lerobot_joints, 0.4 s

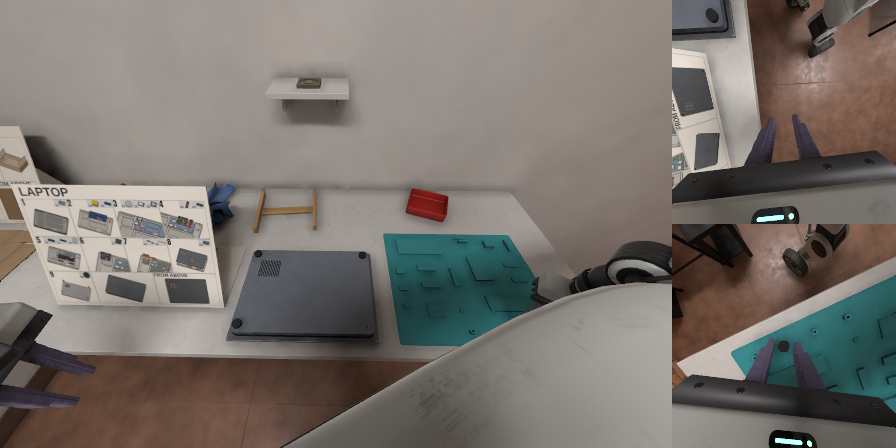R joints 40 121 -96 127 -102 36 -110, 129 -507 826, 0 0 -100, 86 52 0, 35. L joints 75 73 -83 120 -97 86 118, 375 327 918, 0 0 -100, -94 33 0, 31. Torso joints 399. Base. Head -24 47. Camera 143 -33 1368, 62 -28 -73, -41 -91 0
{"right_j1.pos": 39.9, "right_j2.pos": 120.9, "right_j3.pos": -96.0, "right_j4.pos": 126.7, "right_j5.pos": -101.9, "right_j6.pos": 35.5, "right_j7.pos": -110.5, "right_grip.pos": 27, "left_j1.pos": 75.4, "left_j2.pos": 73.1, "left_j3.pos": -82.8, "left_j4.pos": 120.1, "left_j5.pos": -97.2, "left_j6.pos": 86.3, "left_j7.pos": 117.6, "left_grip.pos": 24, "t1.pos": 399.3, "forward.pos": 0.0, "left.pos": 0.0, "turn_left.pos": 0.0, "pan.pos": -24.1, "tilt.pos": 46.9}

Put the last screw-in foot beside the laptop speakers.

{"right_j1.pos": 39.9, "right_j2.pos": 120.8, "right_j3.pos": -96.2, "right_j4.pos": 126.7, "right_j5.pos": -102.2, "right_j6.pos": 35.4, "right_j7.pos": -110.3, "right_grip.pos": 13, "left_j1.pos": 75.4, "left_j2.pos": 73.1, "left_j3.pos": -82.9, "left_j4.pos": 120.1, "left_j5.pos": -97.2, "left_j6.pos": 86.3, "left_j7.pos": 117.6, "left_grip.pos": 25, "t1.pos": 399.3, "forward.pos": 0.2, "left.pos": 0.0, "turn_left.pos": 0.0, "pan.pos": -24.0, "tilt.pos": 46.9}
